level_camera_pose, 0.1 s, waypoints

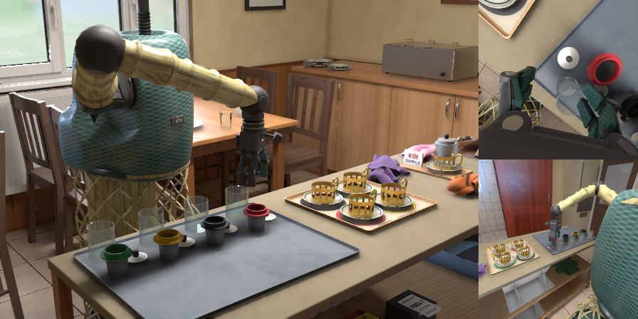R 38 546 1644, 0 100 0, -40 0 -92, 86. Base. Camera 669, 0 29 96, 100 1 0
R510637661500600500460500408086 B500500500

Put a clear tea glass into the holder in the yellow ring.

R507636660500600500447500415086
